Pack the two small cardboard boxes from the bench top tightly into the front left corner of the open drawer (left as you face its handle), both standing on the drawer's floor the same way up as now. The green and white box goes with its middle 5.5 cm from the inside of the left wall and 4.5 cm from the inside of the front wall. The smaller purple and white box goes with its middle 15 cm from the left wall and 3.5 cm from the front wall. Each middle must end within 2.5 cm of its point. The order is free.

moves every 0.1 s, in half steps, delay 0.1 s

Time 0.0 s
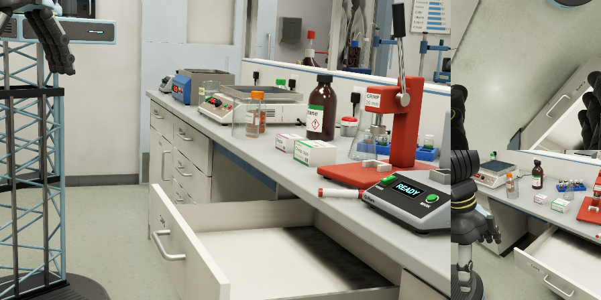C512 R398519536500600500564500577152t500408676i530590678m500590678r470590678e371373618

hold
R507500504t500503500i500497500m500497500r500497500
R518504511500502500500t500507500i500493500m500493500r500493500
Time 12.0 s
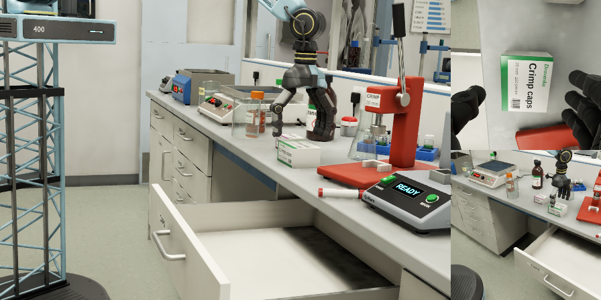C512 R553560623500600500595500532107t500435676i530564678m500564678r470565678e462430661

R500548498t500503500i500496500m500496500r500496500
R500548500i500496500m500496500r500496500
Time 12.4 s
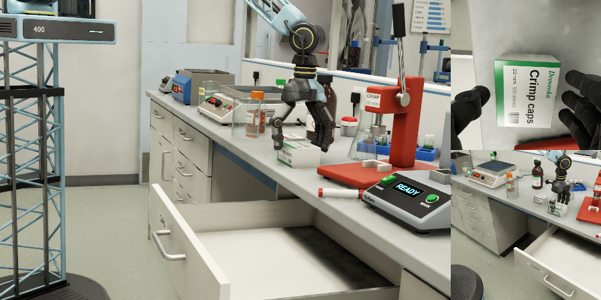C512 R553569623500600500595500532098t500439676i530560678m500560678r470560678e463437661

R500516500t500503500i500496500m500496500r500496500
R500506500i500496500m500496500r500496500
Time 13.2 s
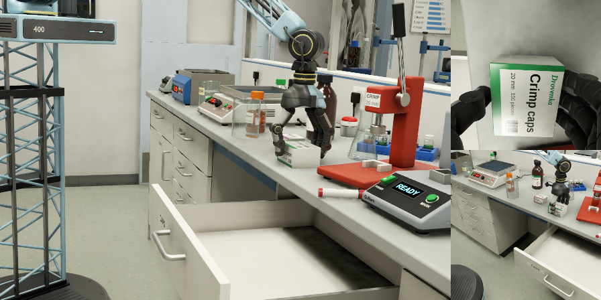C512 R553572623500600500595500532083t500444676i530550678m500550678r470550678e464440660

Rt500505500i500495500m500495500r500495500
Rt500505500i500495500m500495500r500495500
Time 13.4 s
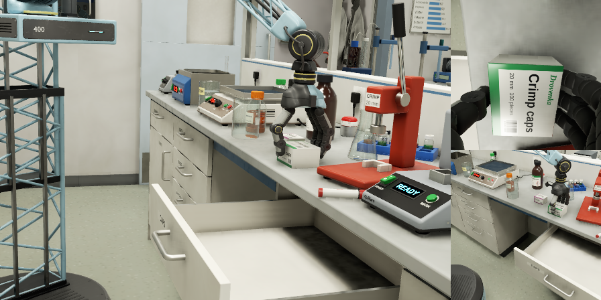C512 R553572623500600500595500532078t500446676i530547678m500547678r470548678e464440660

Rt500501500i500499500m500499500r500499500
Rt500505499i500499499m500499499r500499499
Rt500508499i500497499m500497499r500497499
Rt500509499
Rt500509500i500495500m500495500r500495500
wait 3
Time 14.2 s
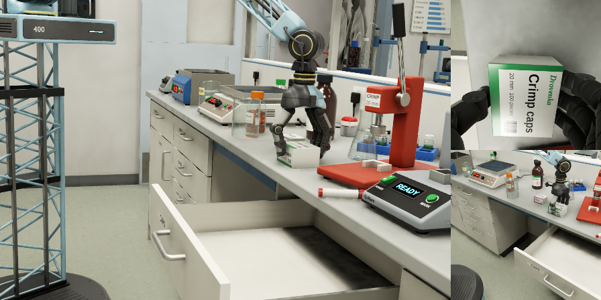C512 R553572623500600500595500532076t500447676i530547678m500547678r470547678e464440660

R500488500
R496472499
R484450492
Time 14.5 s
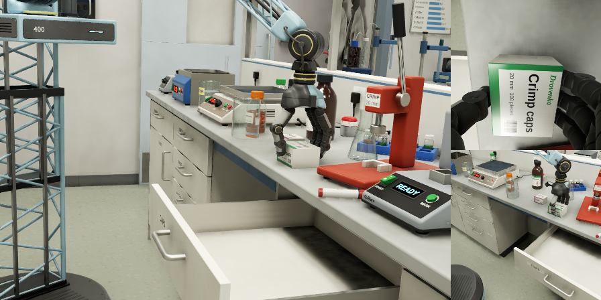C512 R553572623500600500595500532076t500447676i530547678m500547678r470547678e464439660

R464438481
R437446465
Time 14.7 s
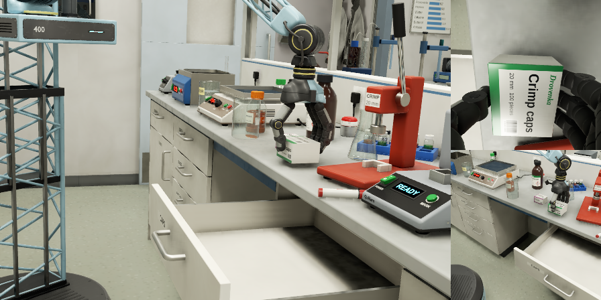C512 R552568622500600500595500532076t500447676i530547678m500547678r470547678e463435660

R413468453e464420479
R398488445
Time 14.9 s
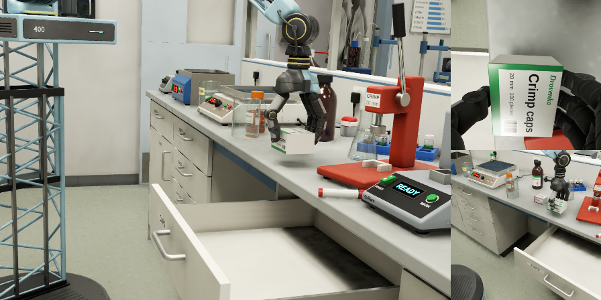C512 R546562619500600500595500532076t500447676i530547678m500547678r470547678e459426659

R398494445
R398498445
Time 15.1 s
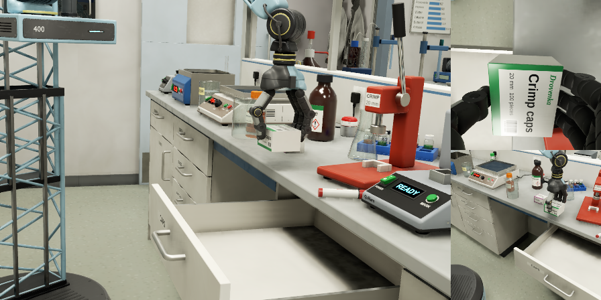C512 R536560613501600500595499532076t500447676i530547678m500547678r470547678e456419656

R398498445
R399504444
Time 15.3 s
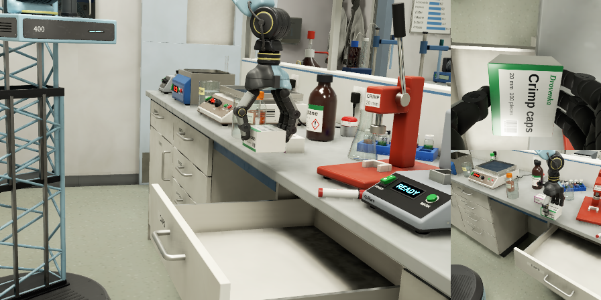C512 R525560608501600500595499532076t500447676i530547678m500547678r470547678e451413652

R399510444
R402526446
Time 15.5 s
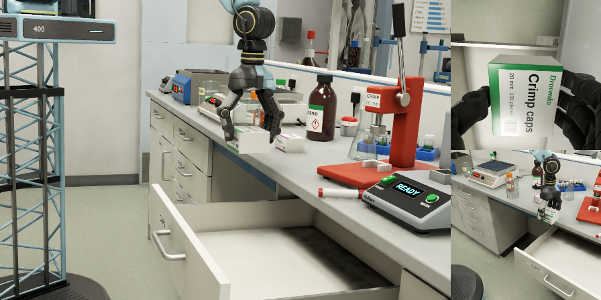C512 R515560602501600500595499532076t500447676i530547678m500547678r470547678e447409647

R409544452
R425568461
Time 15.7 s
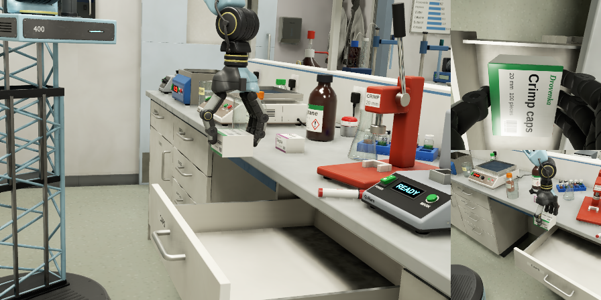C512 R505563597500600500595500532076t500447676i530547678m500547678r470547678e443407642

R442586469e502548461
R461596482
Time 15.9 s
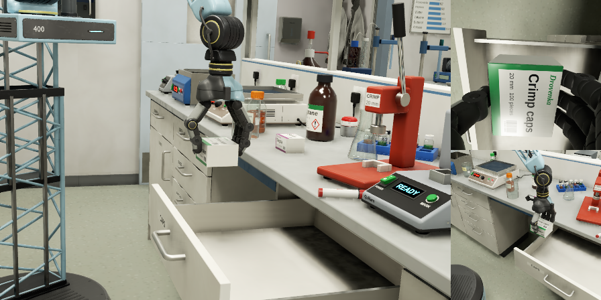C512 R496569592500600500595500532076t500447676i530547678m500547678r470547678e441409637

R478592490
R489578495
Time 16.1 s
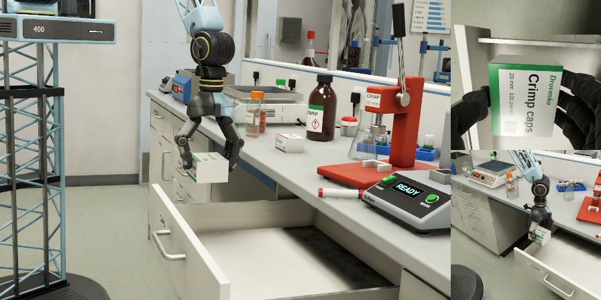C512 R492579590500600501595500532076t500447676i530547678m500547678r470547678e442415633

R495564497
R498542500
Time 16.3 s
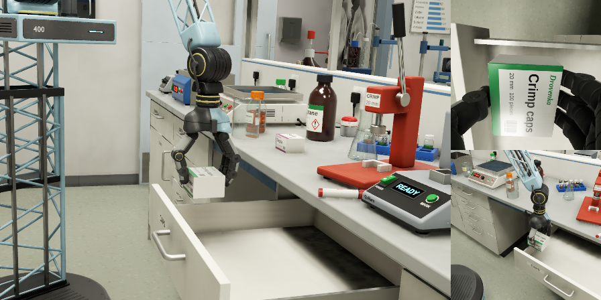C512 R491588589500600501595500532076t500447676i530547678m500547678r470547678e443422631

R498526501
R500510500
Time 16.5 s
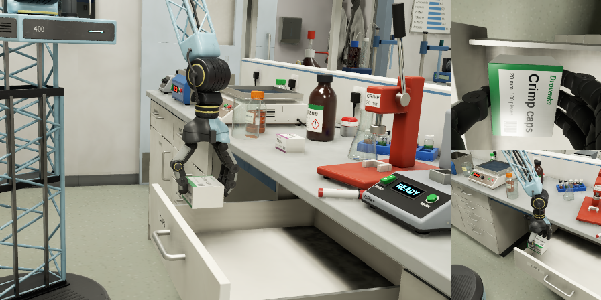C512 R490594589500600501595500532076t500447676i530547678m500547678r470547678e444426630

hold
R500498500
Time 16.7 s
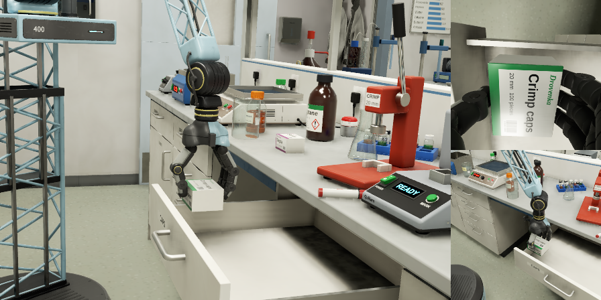C512 R490595589500600500595500532076t500447676i530547678m500547678r470547678e444427629

hold
hold
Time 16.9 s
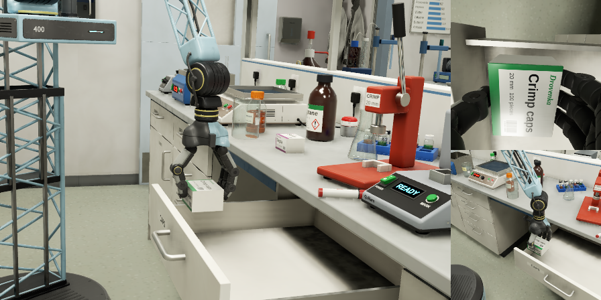C512 R490595589500600500595500532076t500447676i530547678m500547678r470547678e444427629

hold
R500508500
R500518502
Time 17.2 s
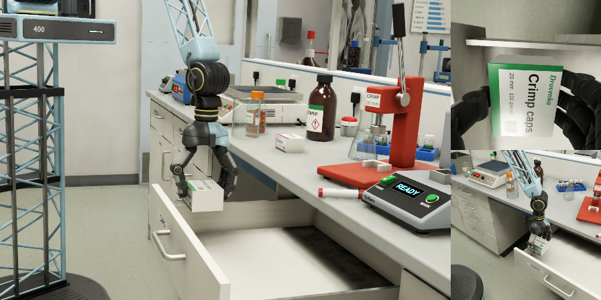C512 R490595589500600500595500532076t500447676i530547678m500547678r470547678e444427629

R499538504
R500552502
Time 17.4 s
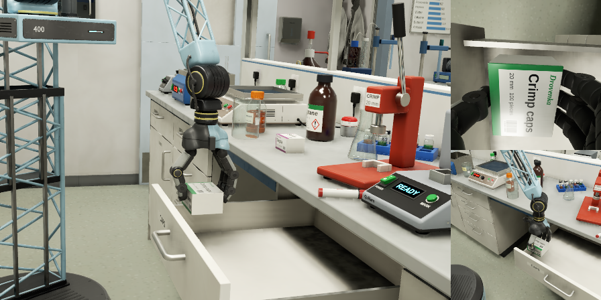C512 R490598590500600500595500532076t500447676i530547678m500547678r470547678e445429629

R500566502
R500570500
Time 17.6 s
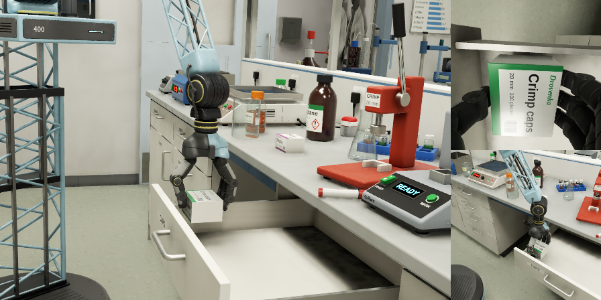C512 R490604590500600500595500532076t500447676i530547678m500547678r470547678e446433628

R500564502
R500550500
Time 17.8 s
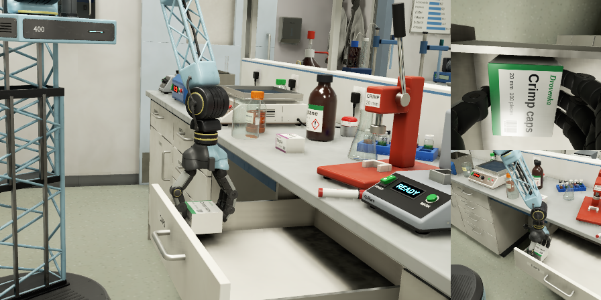C512 R490612590500600500595500532076t500447676i530547678m500547678r470547678e447440627

R500532500
R498520500
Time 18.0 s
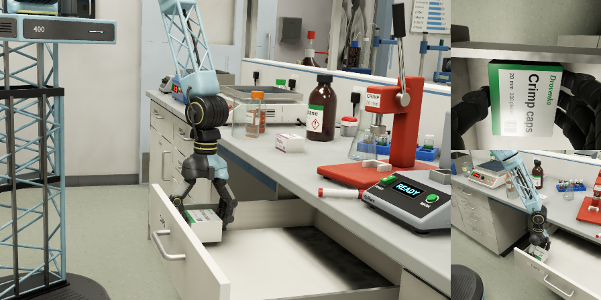C512 R490616590500600500595500532076t500447676i530547678m500547678r470547678e448445627

R498514500
R500510500
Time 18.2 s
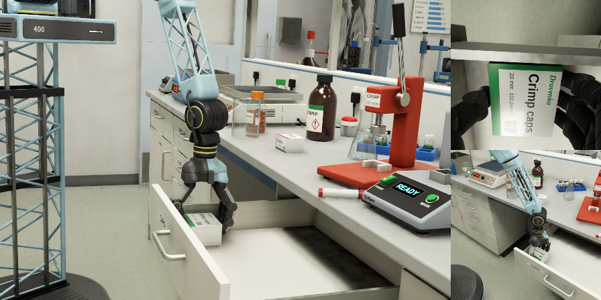C512 R490618590500600500595500532076t500447676i530547678m500547678r470547678e448447626

hold
hold
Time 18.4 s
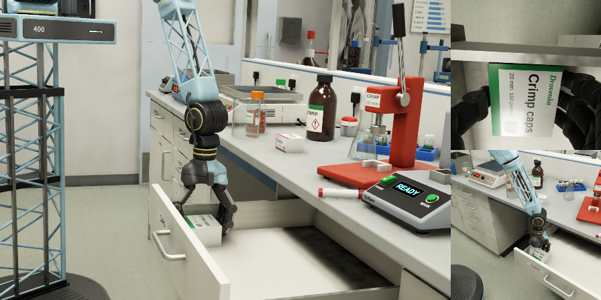C512 R490619590500600500595500532076t500447676i530547678m500547678r470547678e448448626

hold
Rt500504500i500497500m500497500r500498500
R500500500500502502500t500499500i500499500m500499500r500499500
R500498500498500508500i500501500m500501500r500501500
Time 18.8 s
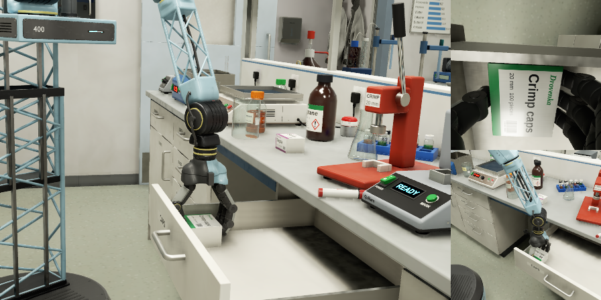C512 R490619590500600500595500532076t500447676i530547678m500547678r470547678e448448626

R502494500495500511500
R503490503494500517500t500499500i500502500m500502500r500502500
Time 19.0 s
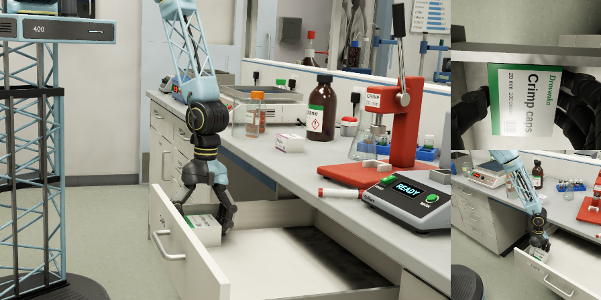C512 R490619590498600500595502532078t500445676i530547678m500547678r470547678e449449628

R505488503492500525500i500502500m500502500r500502500
R509484504490500531500t500495500i500506500m500505500r500505500e553536584
